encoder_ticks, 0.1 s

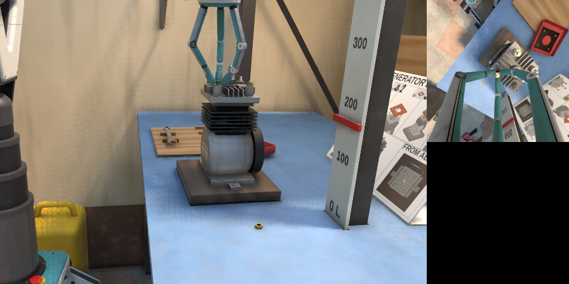R joints 100 53 -83 92 -85 98 -158, 555 -235 1014, 4 5 -100, 95 30 6, 12, tips 0 -12 199, 10 6 200, -11 7 200. Torso joints 312. Camera 443 -1052 1121, 13 95 -29, 99 -12 5
3188,2655,1100,3098,1078,3162,248,12,0,-12,199,10,6,200,-11,7,200,312

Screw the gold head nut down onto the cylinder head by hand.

3186,2655,1101,3097,1077,3162,178,0,0,-6,196,0,0,195,-1,1,195,312
